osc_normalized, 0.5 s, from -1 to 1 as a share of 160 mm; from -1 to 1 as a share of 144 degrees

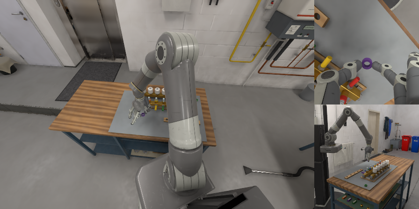R 544 25 104, 1 -2 -100, -21 98 -2, 22, tips 0 -23 175, 30 105 172, 0 23 177, -30 95 176. Base. Head -22 51. Camera 11 128 862, 59 -24 -77, -38 -92 0

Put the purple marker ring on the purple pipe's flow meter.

[0.032, -0.897, 0.168, -0.001, 0.001, -0.002, 0.90, 0.000, 0.000, 0.000, 0.000, 0.000, 0.000, 0.000, 0.000, 0.000, 0.000, 0.000, 0.000, 0.000, 0.000, 0.000, 0.000, 0.000]
